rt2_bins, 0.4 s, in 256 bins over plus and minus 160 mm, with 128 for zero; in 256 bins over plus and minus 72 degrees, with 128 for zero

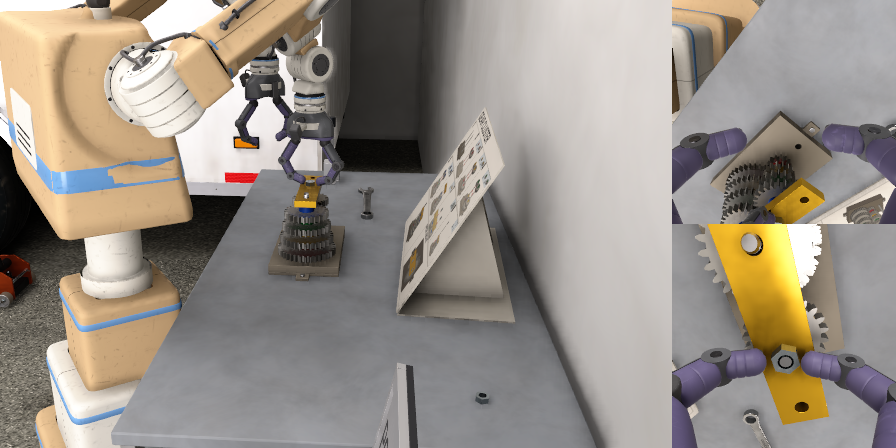R 375 -70 132, 0 0 -100, -61 79 0, 22, tips 0 -20 130, 0 19 131. L 362 96 180, 0 -1 -100, 99 17 -1, 48, tips 0 33 130, 0 -32 131. Base. Camera -274 -1220 562, 49 79 -36, 85 -52 1

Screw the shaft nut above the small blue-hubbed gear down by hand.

0 128 128 128 128 128 217 211 128 128 128 128 128 128 128 128 128 128 128 128 158 128 128 128 128 128 128 128 128 128
